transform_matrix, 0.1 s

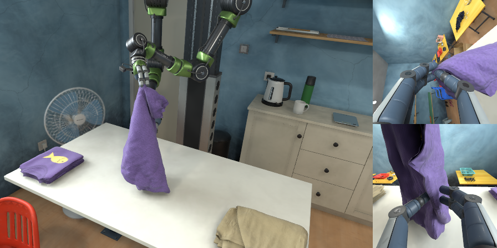R 553 0 215, 96 17 -21, 17 -99 0, 15, tips 0 -16 146, 12 17 146, -12 16 146. L 604 38 471, 70 66 -28, -20 -19 -96, 0, tips 0 6 145, 12 -3 148, -12 -4 146. Base. Camera 1487 611 798, -83 -36 -42, -42 90 7
right matrix: 0.209 0.172 0.963 0.553 0.037 -0.985 0.168 0.000 0.977 0.001 -0.212 0.215; gripper: 0.015; thumb: 0.000 -0.016 0.146; index: 0.012 0.017 0.146; middle: -0.012 0.016 0.146
left matrix: 0.682 -0.202 0.703 0.604 -0.731 -0.187 0.656 0.038 -0.001 -0.961 -0.275 0.471; gripper: 0.000; thumb: 0.000 0.006 0.145; index: 0.012 -0.003 0.148; middle: -0.012 -0.004 0.146
base: 0.000 0.000 0.000

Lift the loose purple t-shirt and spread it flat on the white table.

right matrix: 0.209 0.172 0.963 0.553 0.037 -0.985 0.168 0.000 0.977 0.001 -0.212 0.216; gripper: 0.007; thumb: 0.000 -0.011 0.146; index: 0.012 0.013 0.146; middle: -0.012 0.011 0.146
left thumb: 0.000 -0.021 0.129; index: 0.012 0.020 0.134; middle: -0.012 0.016 0.135
